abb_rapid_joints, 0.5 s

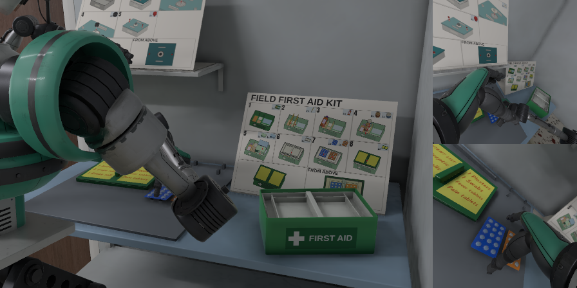R joints 35 27 -46 108 14 -82 47, 508 -75 42, 1 0 -100, 100 5 1, 96, tips 20 -21 120, 22 114 121, 4 118 123, -10 40 66, -21 39 60. L joints 50 41 -19 127 76 -70 67, 439 34 386, -11 -83 -55, -98 17 -7, 96, tips 15 12 123, 21 -106 124, 4 -106 125, -13 -107 122, -28 -104 102. Torso joints 264. Base. Camera -470 -656 507, 87 39 -29, 41 -91 -1
T_ROB_R: MoveAbsJ [35.2,26.9,-45.7,108.4,13.7,-81.8,46.5], vmax, fine, tool0;
T_ROB_R: g_MoveTo 96.0;
T_ROB_R: Set_thumb [20.3,-21.2,119.8];
T_ROB_R: Set_index [21.8,114.3,120.5];
T_ROB_R: Set_middle [3.9,118.3,123.5];
T_ROB_R: Set_ring [-9.7,40.2,65.6];
T_ROB_R: Set_little [-21.4,39.2,59.5];
T_ROB_L: MoveAbsJ [49.8,40.8,-19.2,127.0,75.5,-70.1,67.4], vmax, fine, tool0;
T_ROB_L: g_MoveTo 96.0;
T_ROB_L: Set_thumb [15.0,12.0,123.1];
T_ROB_L: Set_index [21.1,-105.6,124.2];
T_ROB_L: Set_middle [4.0,-106.2,125.3];
T_ROB_L: Set_ring [-12.6,-106.9,121.5];
T_ROB_L: Set_little [-28.1,-104.4,102.2];
Set_torso [264.5];
Set_base [0.0,0.0,0.0];

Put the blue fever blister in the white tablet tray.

T_ROB_R: MoveAbsJ [34.1,27.4,-47.7,106.3,12.0,-77.7,47.9], vmax, fine, tool0;
T_ROB_R: Set_thumb [20.3,-21.2,120.0];
T_ROB_R: Set_index [21.9,116.1,119.3];
T_ROB_R: Set_middle [3.8,117.9,123.4];
T_ROB_R: Set_ring [-9.7,40.2,65.4];
T_ROB_R: Set_little [-21.3,39.2,58.9];
T_ROB_L: MoveAbsJ [49.6,40.9,-19.3,127.0,75.5,-70.0,67.4], vmax, fine, tool0;
